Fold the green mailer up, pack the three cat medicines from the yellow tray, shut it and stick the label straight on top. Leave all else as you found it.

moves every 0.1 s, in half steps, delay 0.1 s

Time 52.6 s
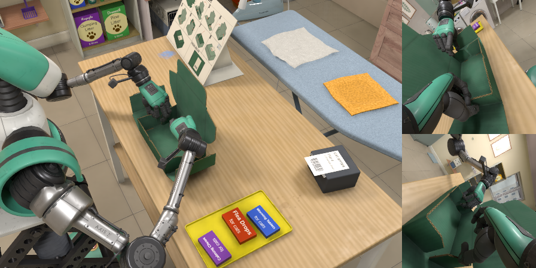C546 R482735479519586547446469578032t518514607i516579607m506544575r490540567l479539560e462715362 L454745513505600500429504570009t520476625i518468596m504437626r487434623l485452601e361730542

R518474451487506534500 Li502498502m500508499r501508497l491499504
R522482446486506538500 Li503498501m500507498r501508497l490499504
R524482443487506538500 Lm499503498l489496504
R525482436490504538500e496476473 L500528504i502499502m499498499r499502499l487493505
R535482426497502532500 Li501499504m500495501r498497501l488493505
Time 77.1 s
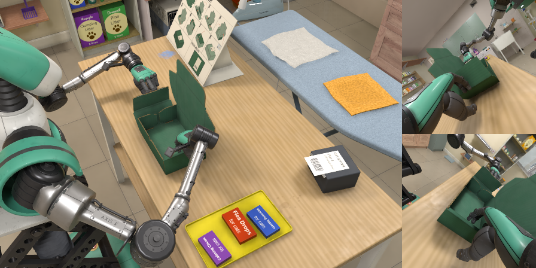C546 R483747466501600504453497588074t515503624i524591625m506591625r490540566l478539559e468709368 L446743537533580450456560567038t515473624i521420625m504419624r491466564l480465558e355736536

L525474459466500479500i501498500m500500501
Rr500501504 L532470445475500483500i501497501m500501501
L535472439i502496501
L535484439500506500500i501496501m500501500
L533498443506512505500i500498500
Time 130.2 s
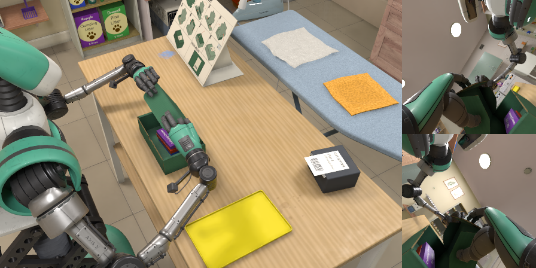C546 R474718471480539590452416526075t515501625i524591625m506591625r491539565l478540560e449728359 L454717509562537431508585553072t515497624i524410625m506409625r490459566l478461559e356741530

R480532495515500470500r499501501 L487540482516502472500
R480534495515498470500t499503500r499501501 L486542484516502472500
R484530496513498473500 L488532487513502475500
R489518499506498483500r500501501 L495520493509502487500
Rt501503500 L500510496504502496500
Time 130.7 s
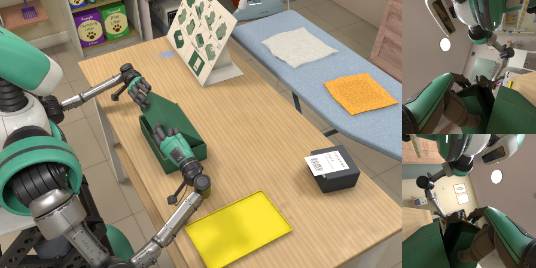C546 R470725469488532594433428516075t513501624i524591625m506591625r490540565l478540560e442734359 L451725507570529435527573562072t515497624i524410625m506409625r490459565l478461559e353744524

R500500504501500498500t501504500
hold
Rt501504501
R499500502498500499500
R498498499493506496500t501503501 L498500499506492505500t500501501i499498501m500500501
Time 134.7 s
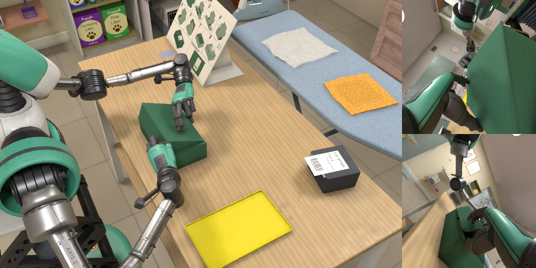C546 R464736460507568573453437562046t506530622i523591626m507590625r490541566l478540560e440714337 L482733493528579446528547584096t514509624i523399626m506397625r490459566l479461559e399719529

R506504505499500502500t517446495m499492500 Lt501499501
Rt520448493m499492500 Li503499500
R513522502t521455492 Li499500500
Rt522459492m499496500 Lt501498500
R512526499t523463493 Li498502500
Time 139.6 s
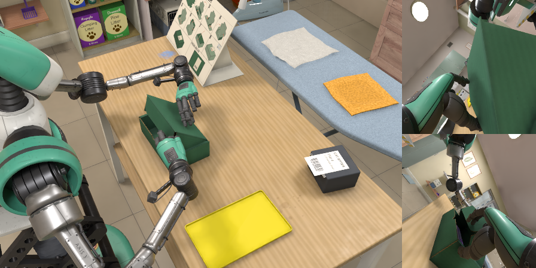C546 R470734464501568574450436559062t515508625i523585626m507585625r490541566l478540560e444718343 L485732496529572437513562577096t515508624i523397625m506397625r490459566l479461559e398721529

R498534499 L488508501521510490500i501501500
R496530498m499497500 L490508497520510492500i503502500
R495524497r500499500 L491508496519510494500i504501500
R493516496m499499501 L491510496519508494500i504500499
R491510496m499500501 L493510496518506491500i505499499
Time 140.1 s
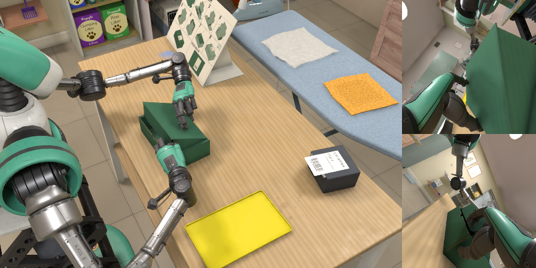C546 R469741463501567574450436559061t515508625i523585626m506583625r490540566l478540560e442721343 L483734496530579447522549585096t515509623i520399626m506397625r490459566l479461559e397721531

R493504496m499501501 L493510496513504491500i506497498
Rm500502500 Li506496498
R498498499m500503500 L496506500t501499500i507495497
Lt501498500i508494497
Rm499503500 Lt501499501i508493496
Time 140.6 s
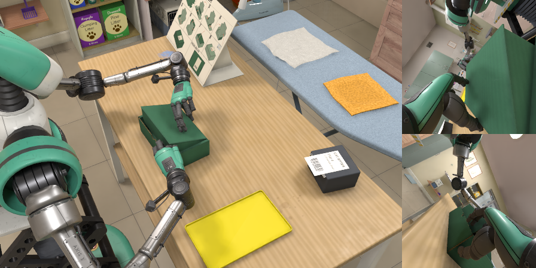C546 R467742462501568574450436559061t515508625i523585626m507583625r490540566l478540560e441721342 L482735496533581452525542587096t515508624i522397625m506397625r490459566l479461559e396721532

Rm499499500 L496504498504502500500t500498501i506494497m500501500
R494496495t500506500i500494500m499493500 L491496496521502495500t500492501i502505500m500506500
R486492484t500512500i500489500m500488500 L485486490543502486500t500499500i500512501m500511500
R485480454i500489500m500488500 L480484486556498499500i500511501m500505500
R490468421t500511500i500489500m500495500r500501500e470434438 L480494486555486523500m500505500
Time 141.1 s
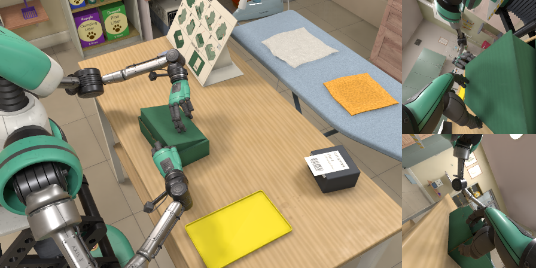C546 R466742460501568574450436559046t515516625i523578626m507576625r490540566l478540560e440719341 L481733495538586466526525593088t515505624i522399624m506405625r490459566l479461559e394720534

R523462413503510504500t500503500i500494500m500496500e455454446 L480504490547470546500i502508501m500503500
R568460427504524509500t500503500i500496500e446502473 L481516493538458555500t500486502i502507501m500506500r500500499l500500499
R604462462508536515500t500501499i500498499 L485518495524464541500t501466501i501516501m500514498r500500497l500500498
R619464504509544518500t501510498i500494499m500495499r500500498l501500499 L493516496512482521500t502449495i500524500m500522496l500500497
R626466529509548518500t500501500i500499500m500499500r500499500l501500500e537510525 L497512501505496507500t503456491i499525499m500520496r500500497
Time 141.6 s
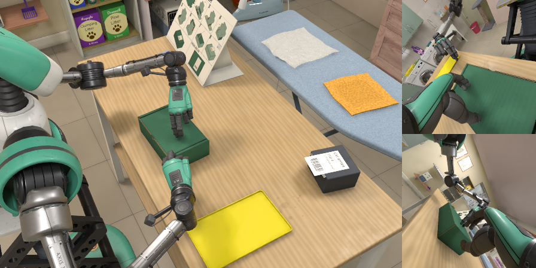C546 R479732444510565575466431564031t515523624i523569625m507570625r490540566l478540560e430714332 L475735494508600502498498600059t514489626i523413626m506416624r490459564l479461558e398713535

R629468538509552518500i500502500m500501500r500500501e547502528 Lt503473492i499514499m500508499r500500497l501499498
R631470532511552519500t499497501i500503500m500502500r500500501e548498529 L502498505t499522502i501503499m500494503r500500502l500500502
R632472526511554519500 L501478507t498535506i502493500m500486504r500500502l500501503
R636474519510554521500 L495454520497498496500t498537504i502484499m500483502
R633476511510556521500 L482436536493492496500t499523501i501485500m500486501r500500502
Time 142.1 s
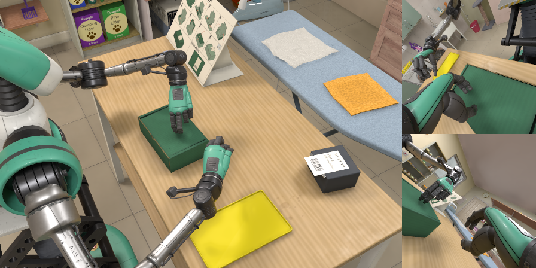C546 R512725451531563571506424564030t515524624i523569625m507570625r490540566l479540560e441715338 L475733495506600504497497600046t516481625i524420625m506420625r490460564l479461559e399712535

R619480504510552516500 L475448546489488495500i500492500m500491500l500500501
R599486498509544513500 L479468543486484493500
R587490496509538513500 L483486538483484494500e457510528
R589492491509540513500 L485490539483482494500
R597492481508546515500 L483490543483480494500
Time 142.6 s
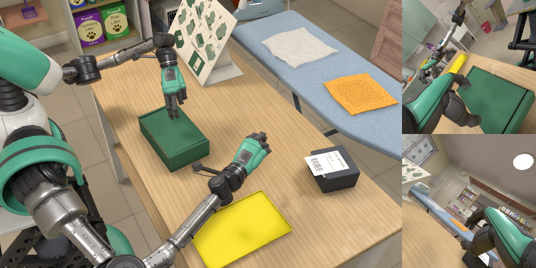C546 R540721451548563561539423549030t515525624i523569625m507570625r490540566l479540560e454705344 L470723504511599493486508599074t515498625i524409625m506409625r490460566l478461560e392712542

R597496475507548517500 L480490544481480493500
R576498478504538513500 L485492535485484495500
R548500484503526508500 L489496521490488497500
R533500487502520505500 L494496513494492499500
R530502490504518506500 L494496513495494497500
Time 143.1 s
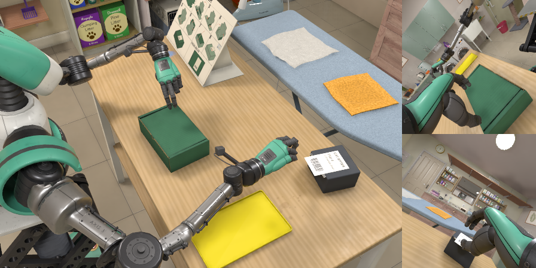C546 R559721446558566548560426530030t515525624i523569625m507570625r490540566l479540560e463695350 L467722512517597483472521594074t515498625i524409625m506409625r490460566l478461560e381715546

R529500492504516506500e514486516 L493498514495494497500
R526502493502514505500e517468515 L493498514495494497500
R526500493502514505500e521448520 L495496515495494497500
R526500493502516505500e521430524 L495496515493494496500
R523496489502514505500e516438521 L489492526488488496500
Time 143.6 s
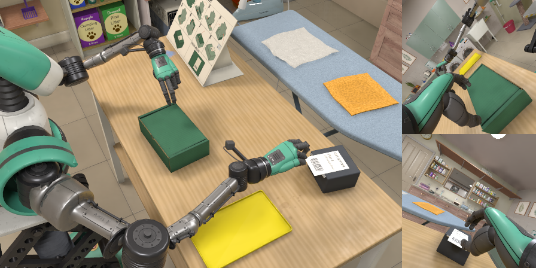C546 R566722443560568542567428519030t515525624i523569625m507570625r490540566l479540560e467690354 L466721516520596480468526591074t515498625i524409625m506409625r490460566l478461560e377717547

R512498490e511466514 L480492539481480493500
Re503488504 L480490539483480494500
L489496521
hold
L501502498500500500500
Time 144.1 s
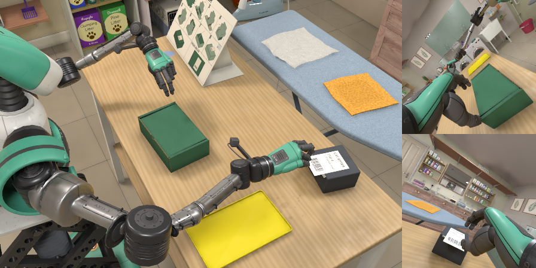C546 R568721442561569539569429516030t515525624i523569625m507570625r490540566l479540560e469681357 L463719522527592472459537584074t515498625i524409625m506409625r490460566l478461560e369719549

L500500500
hold
hold
R500504500500500496500
R501528503504500484500
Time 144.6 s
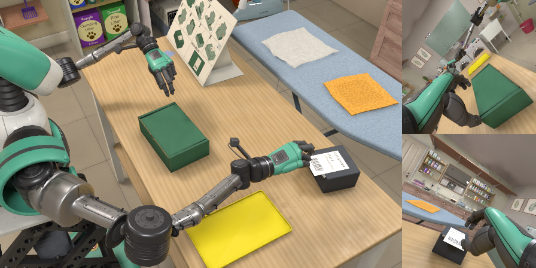C546 R568721442561569539569429516030t515525624i523569625m507570625r490540566l479540560e469681357 L463719522527592472459537583074t515498625i524409625m506409625r490460566l478461560e369719549

R500558504508500470500
R498576508510500462500
R501574512511498461500
R518558518510498467500
R538542521507498477500
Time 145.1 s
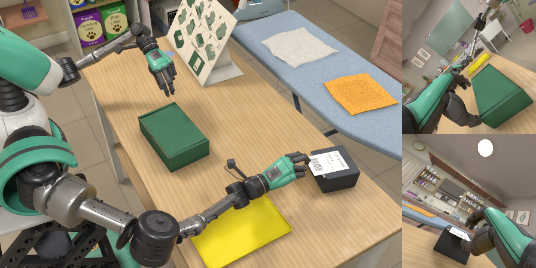C546 R569735444577548543548413511030t515525624i523569625m507570625r490540566l479540560e470694363 L463719522527592472459537584074t515498625i524409625m506409625r490460566l478461560e369719549

R551520523502500487500e515526577
R547506521e512512566
R530498513
R512498504
hold
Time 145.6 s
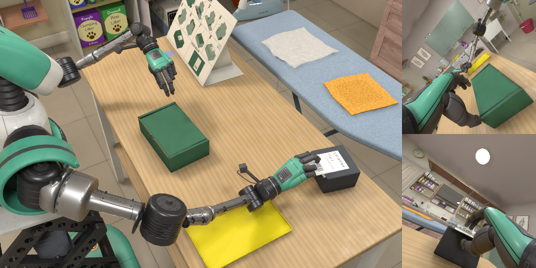C546 R579739448580541544541409510030t515525624i523569625m507570625r490540566l479540560e473701379 L463719522527592472459537584074t515498625i524409625m506409625r490460566l478461560e369719549

hold
hold
R500498500t500506500i500496500m500496500
hold
Rt500506500m500496500
Rt500505500i500496500m500496500
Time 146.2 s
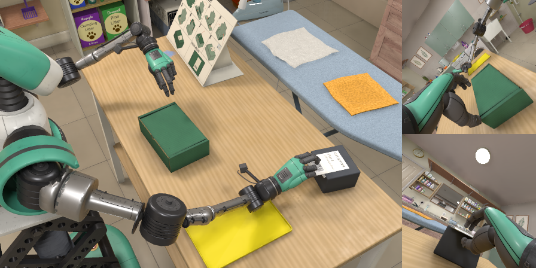C546 R579739448580541544541409510022t515529625i523566625m507566625r490540566l479540560e473701379 L463719522527592472459537584074t515498625i524409625m506409625r490460566l478461560e369719549

Rt500504500i500496500m500496500
Rt500504500i500496500m500496500
Rt500505500i500496500m500495500
Rt500505500i500496500m500496500
Rt500505500i500496500m500495500
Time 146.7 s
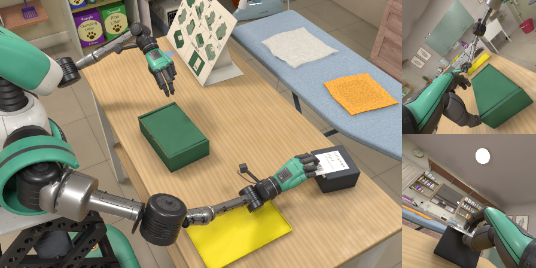C546 R579739448580541544541409510010t515536625i524560625m507560625r490540566l479540560e473701379 L463719522527592472459537584074t515498625i524409625m506409625r490460566l478461560e369719549

Rt500505500i500496500m500495500
Rt500505500i500496500m500495500
Ri500496500m500495500
Rt500501500i500495500m499500500
Rt500501499i500495500m500500499
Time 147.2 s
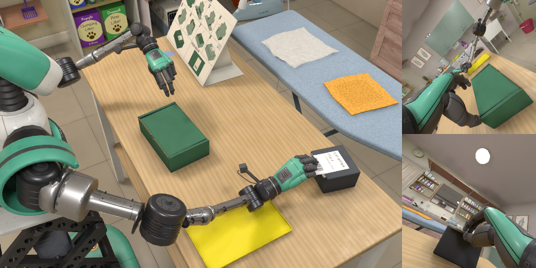C546 R579738448580541544541409510000t515540625i524555625m507555626r490540566l479540560e473701379 L463719522527592472459537584074t515498625i524409625m506409625r490460566l478461560e369719549

Rt501509497i499498499m499495498r500500499l500500499
Rt502518493i498496497m500491496r500500497l500500497
Rt502523491i498493496m499489496
Rt502521491i498491496m499490495r500500497
Rm499489495r500500497l501500498
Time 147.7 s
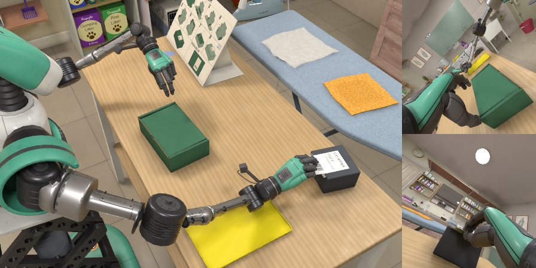C546 R579738448580541544541409510000t515543624i523554625m507555626r490540564l479540557e473701379 L463719522527592472459537584074t515498625i524409625m506409625r490460566l478461560e369719549

Rt502519492m499489494l501501498
Rr500500497l501501498
R500500500r500500497l500500498
R500490500l500500498
R502476501r500501497l500500498
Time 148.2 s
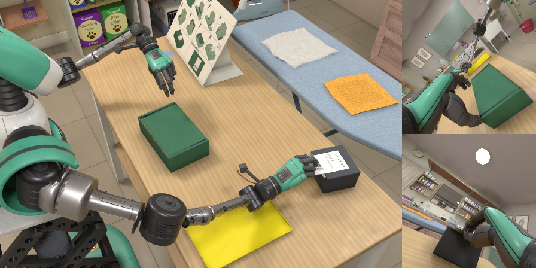C546 R579738448580541544541409510000t515543624i523553625m506555625r490540560l479540554e473701379 L463719522527592472459537584074t515498625i524409625m506409625r490460566l478461560e369719549

R506458501
R506444501l500501498
R506432501
R496430503t502518492r499501499e503464472
R462444510498496499500
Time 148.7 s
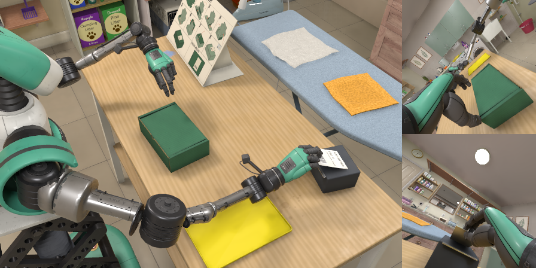C546 R581726449580541544541409510000t515543624i523554625m506554625r490541557l479541551e474697376 L463719522527592472459537584074t515498625i524409625m506409625r490460566l478461560e369719549

R422464521498492499500
R396474529496490498500r500502499
R391476530497490496500
R391476530496488498500
R391478530496488498500e484484461
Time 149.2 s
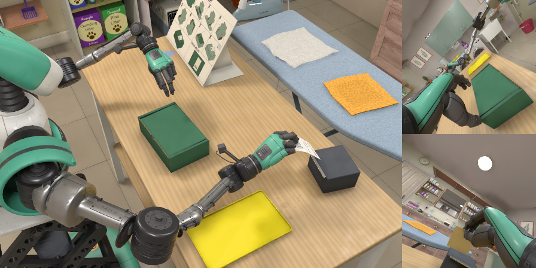C546 R560718455578541548539409515000t515544624i523554625m506554625r490543556l478541551e471691363 L463719522527592472459537584074t515498625i524409625m506409625r490460566l478461560e369719549

R391478530496488498500e487484469
R390480532496490498500
R392482533498490499500
R392484533500490500500
R393492536500490500500
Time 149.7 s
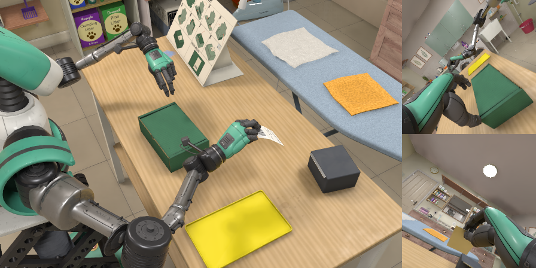C546 R533713463574542553537409521000t515544624i523554625m506554625r490543556l478541551e468688355 L463719522527592472459537584074t515498625i524409625m506409625r490460566l478461560e369719549

R393496536502492501500
R394500538502492501500e508506515
R394502538504492502500t502517493e513508524
R394502538504492502500e514512534
R394504538504492502500
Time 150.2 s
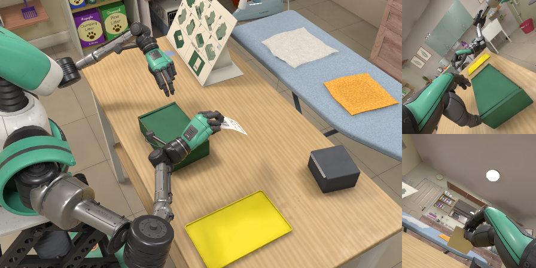C546 R506712473569542559536409522000t515544624i523554625m506554625r490543556l478541551e468689357 L463719522527592472459537584074t515498625i524409625m506409625r490460566l478461560e369719549

R394502538504492502500
R394504538504492502500
R394502538502492501500
R396506538502494501500e514530570 L503500495
R414520533502494501500e509532567 L515502474
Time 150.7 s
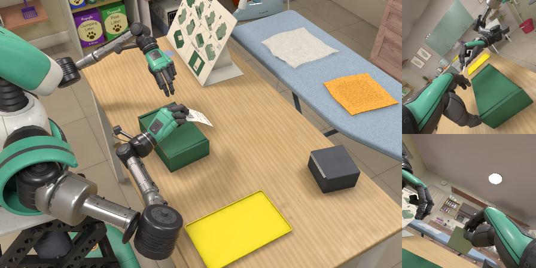C546 R479713483565541564536409522000t515544624i523554625m506554625r490543556l478541551e472696368 L463719522527592472459537584074t515498625i524409625m506409625r490460566l478461560e369719549

R436538526502494501500e502536555 L529504450
R463550511e496536531 L538506432
R479554498e493530514 L541504431
R483548489502500501500e491524504 L540504433
R479544487e492522503 L538504434
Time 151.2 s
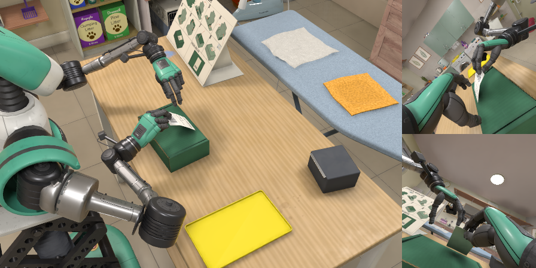C546 R466724486563541566536409522000t515544624i523554625m506554625r490543556l478541551e473704380 L471720509526592472459537584074t515498625i524409625m506409625r490460566l478461560e375720546

R479538487 L538504432
R483536489 L536504437
R492522494 L525502459
hold
R499500502t501516494i498490496
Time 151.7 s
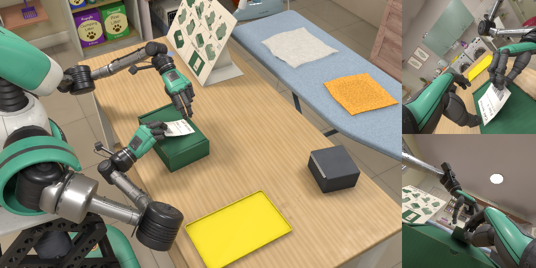C546 R463732484563541566536409521000t515544624i523554625m506554625r490543556l478541551e471709380 L479721495527592472459537584074t515498625i524409625m506409625r490460566l478461560e384721540

L497500501
hold
L504502487
R499498497500498500500 L514504467
R500498496 L521504448
